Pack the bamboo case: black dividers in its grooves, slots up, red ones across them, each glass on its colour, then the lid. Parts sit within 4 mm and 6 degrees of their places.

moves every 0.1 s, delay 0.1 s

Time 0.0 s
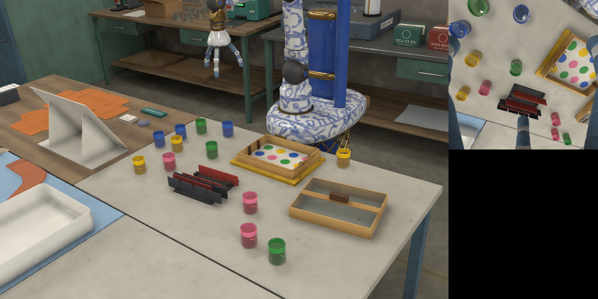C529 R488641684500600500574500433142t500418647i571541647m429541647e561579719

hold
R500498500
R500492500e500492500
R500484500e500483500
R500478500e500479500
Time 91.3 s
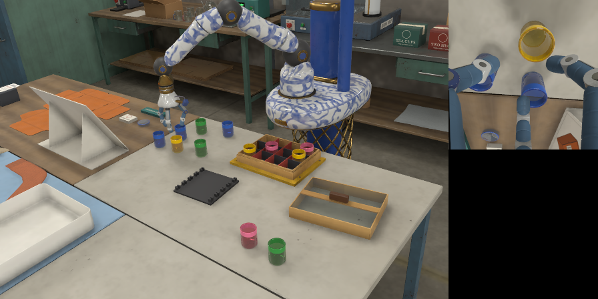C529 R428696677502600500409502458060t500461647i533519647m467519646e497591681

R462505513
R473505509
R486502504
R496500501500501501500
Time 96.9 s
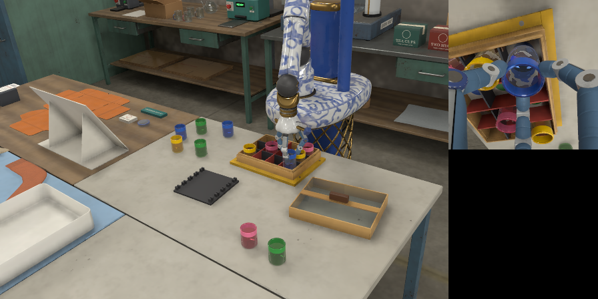C529 R545701605501600500401501488040t500472646i523514645m475514645e560571649

R500512500
R500507501
R500504500t500515494i482489492m519488492
R500502500t500505498i494496498m507496498
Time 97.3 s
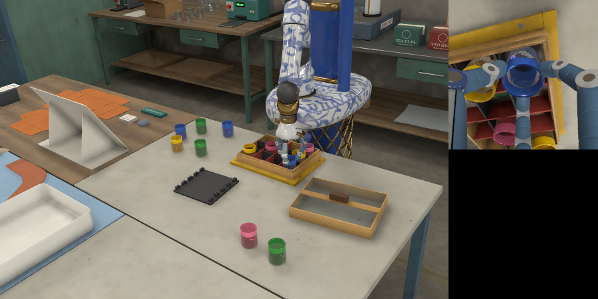C529 R545705605501600500401501488040t500472646i523514645m475514646e559573646

R500501500t500499500i501500500m499500500
Rt500499500i501501500m499500500
Rt500499500i501501500m499501500
Rt500498500i501501500m498501500
Rt500496500i503502500m497502500
hold
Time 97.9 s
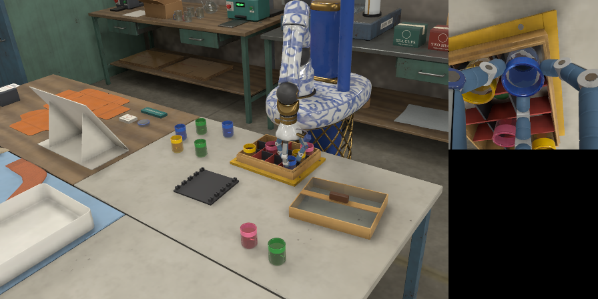C529 R545705605501600500401501488047t500468646i526515646m472516646e559574646

Ri503502500
R500493500t500499500i503501500m499501500
R500483500t500499500m499501500
R500479501
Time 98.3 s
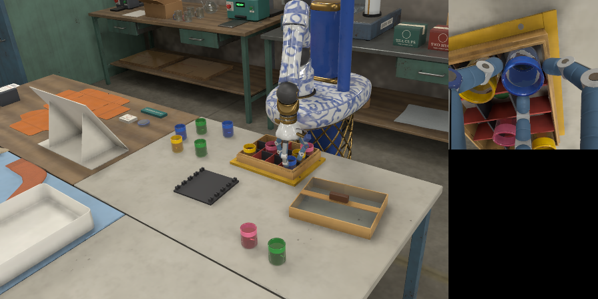C529 R545703605501600500401501488053t500465646i530517646m470517646e560572648

R500481501i501501500
R499487500i501501501
R499494499
R500499499
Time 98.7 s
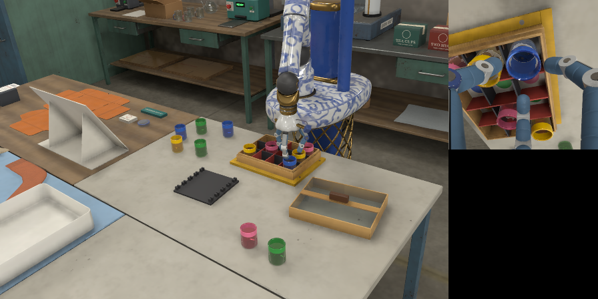C529 R545696605501600500401501488055t500465646i531518646m469518646e560569652

hold
hold
B497502500
B491507500
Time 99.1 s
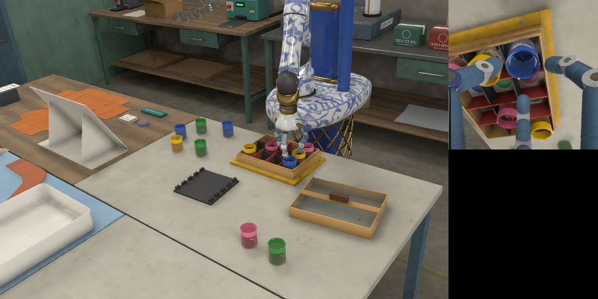C529 R545696605501600500401501488055t500465646i531518647m469518646e561569652

B484513500
B477518500
B473521500
B473521500
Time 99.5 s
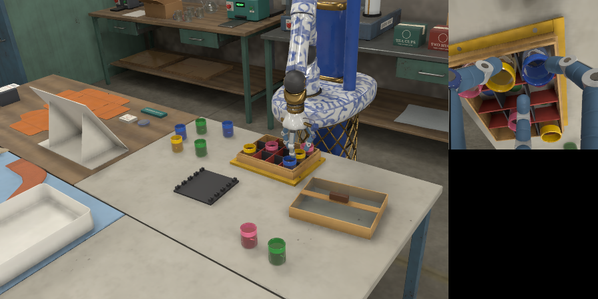C529 R555696607501600500401501488056t500465646i531518647m469518646e573569654

B475519500
B480516500
B488510500
hold
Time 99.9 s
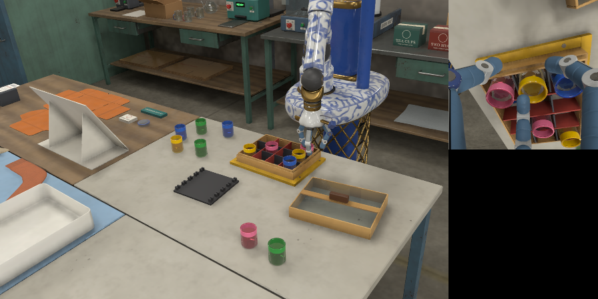C529 R568696609501600500401501488056t500465646i531518647m469518646e584569656

R498500500
hold
hold
hold
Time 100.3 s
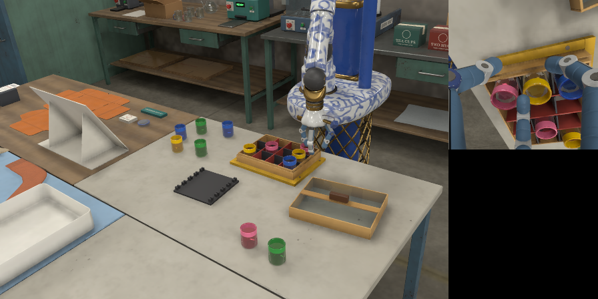C529 R568696609501600500401501488056t500465646i531518647m469518646e583569656

hold
R487498508t500497501i502501500m497501501
R472497517
R461497523500499500500
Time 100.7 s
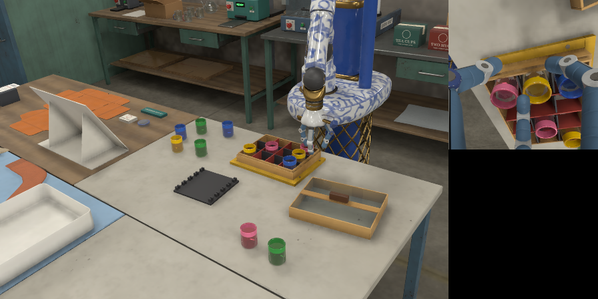C529 R564696612501600500401501488058t500463647i532518647m468518647e580567658

R457499526t500499500m499501500
R455500527500499500500
R454500528
R454500528
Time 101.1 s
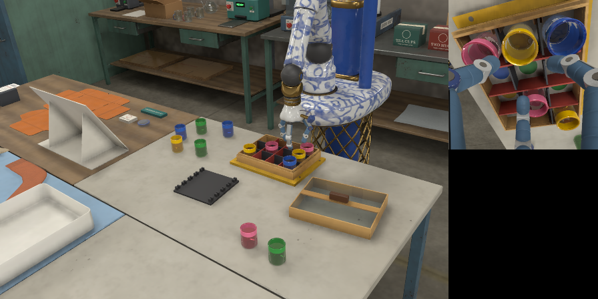C529 R548695622502600500401501487061t500462647i533519647m467519647e573566662

R454500528501499501500
R454500527
R454500527500499500500
R454501528500499500500
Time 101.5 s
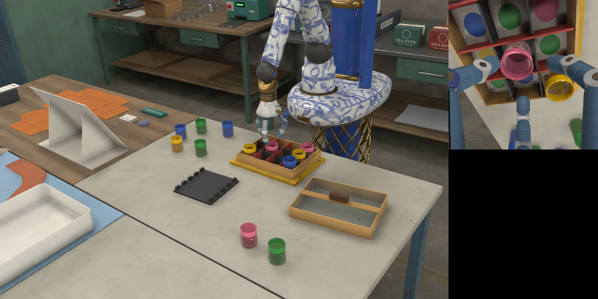C529 R526695637502600500401502486061t500462647i533519647m467519647e560567668

R454501528500499501500
R455500528
R455500528501499501500
R455500527
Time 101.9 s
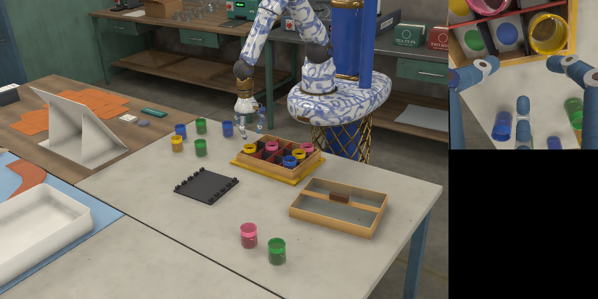C529 R508696648502600500401501484061t500462647i533519647m467519647e551569672

R455500527500499501500
R455500528
R455500528500499500500
R455501527
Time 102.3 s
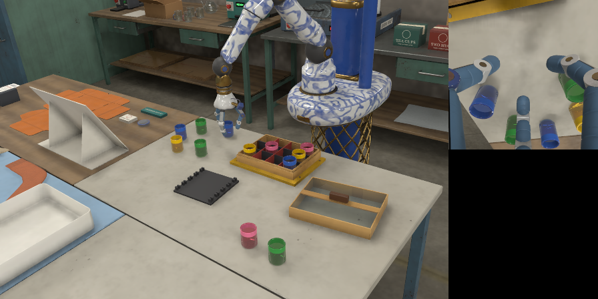C529 R486696663501600500402501483061t500462647i533519647m467519647e538575679

R455501527500499501500
R455500527
R455500528500499501500
R455500528
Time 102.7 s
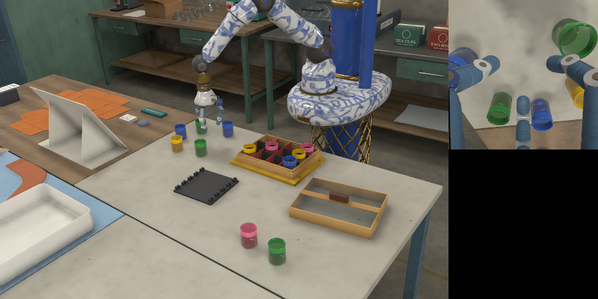C529 R466696676502600500402502481061t500462647i533519647m467519647e526583685

R455501527500499501500
R455503527
R457504526
R466505522500499501500
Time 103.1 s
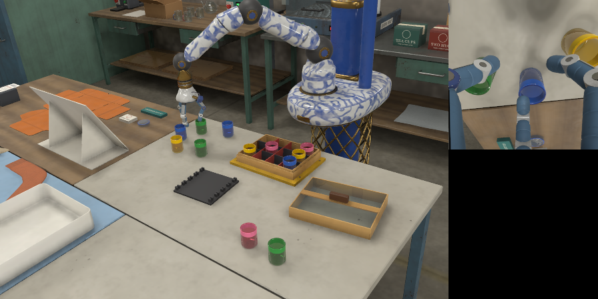C529 R449697687502600500402502480061t500462647i533519647m467519647e518592690

R476505515
R487502508
hold
R500500500
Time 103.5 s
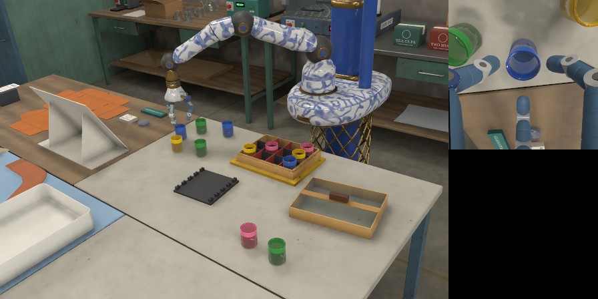C529 R438699694501600500402501479061t500462647i533519647m467519647e511603695

hold
R500501500
R500506500
R500512499t500502500i498499500m502499500
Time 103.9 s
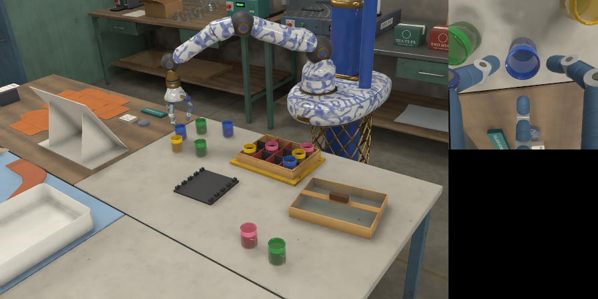C529 R438699694501600500402501479061t500462647i533519647m467519647e512603694

R500516499t500504499i495497499m505497499
R500517500t500503500i498499500m502499500
R500512500t500505500i495497500m504497500
R500507500t500505500m504498500
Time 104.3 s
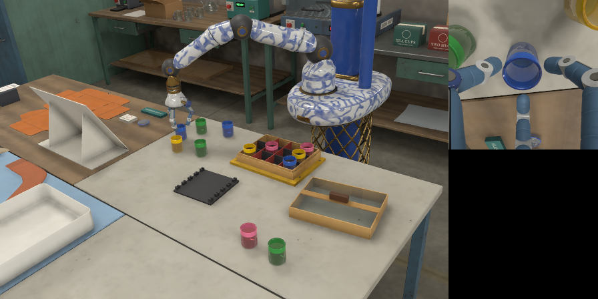C529 R438705694501600500402501479054t500465646i530517646m470518646e510606694

Rt500505500i495497500
Rt500504500i496498500m504498500
Rt500507498i491495497m509495497
Rt500513495i483490493m517490493
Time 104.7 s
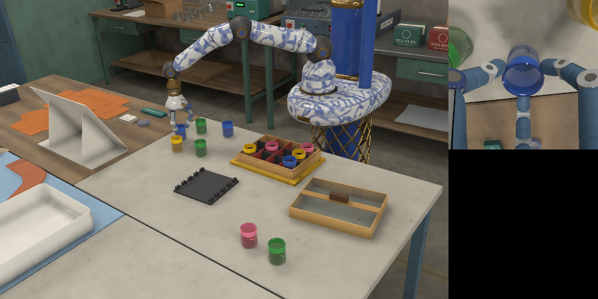C529 R438707694501600500402501479044t500471647i525515647m474515647e510607694

R501497500t500515494i482489491m518489491
R504484499t500512495i484491493m516491493
R508469497t500511496i485492494m515491494
R516459493i486492494
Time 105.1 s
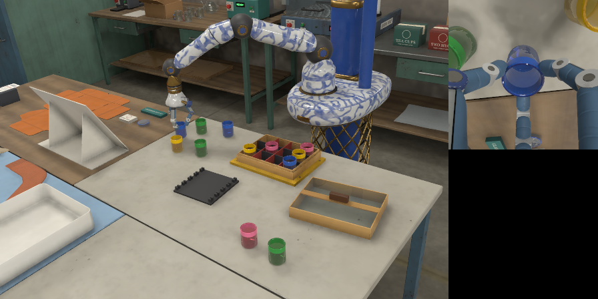C529 R439702694501600500402501479041t500472646i524514646m475515646e511605694

R524457489501498499500
R533464485501497499500
R541475481500497499500t500514495i483490492m518490492
R546486479500497499500t500519492i476486488m524486488
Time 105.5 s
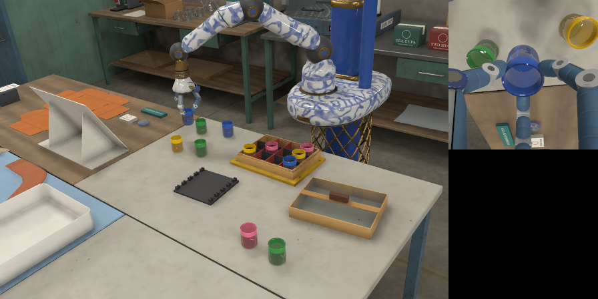C529 R453685687501600500403501476041t500472646i524514646m475515646e524583690

R549495477500497499500t500520492i475486487m525485487
R550499476500497499500
R550500477500497499500
R550500478500497499500
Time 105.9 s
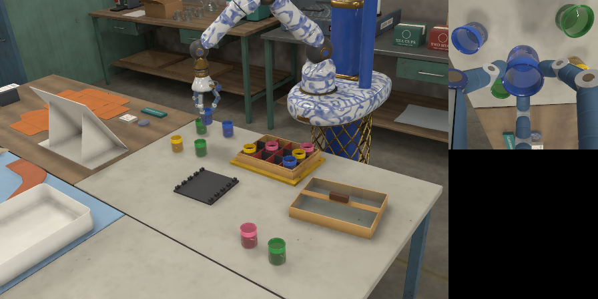C529 R475684676500600500404500471040t500472646i524514646m475514646e538571687

R550500477500497499500
R550499477500497499500
R549499478500497499500
R549500478500496499500
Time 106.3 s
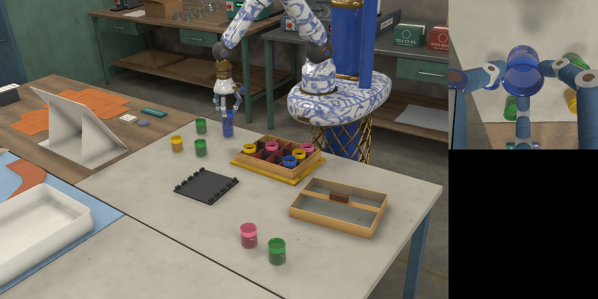C529 R497683665500600501406501467040t500472646i524514646m475514646e551564684

R550500477500496499500
R550499477500497499500
R549499478500497499500
R549500477500497499500
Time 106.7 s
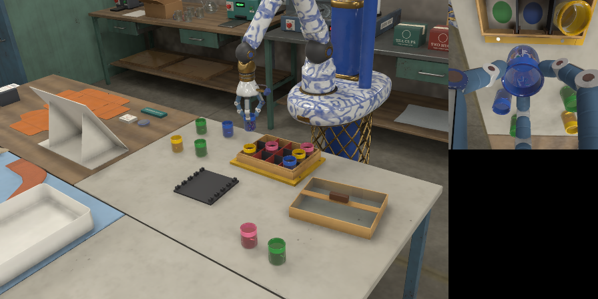C529 R518683655500600501408501462040t500472646i524514646m475514646e563559684

R550500477500497499500
R550499478500497499500
R549500478500497499500
R548506478500497499500
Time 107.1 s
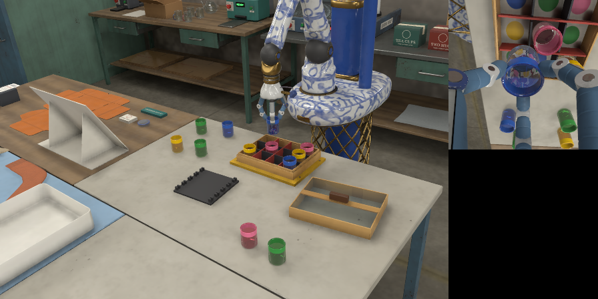C529 R540684644500600501410501457040t500472646i524514646m475514646e572557683

R543513479499497499500
R527520487499498499500
R511523495
R503515498
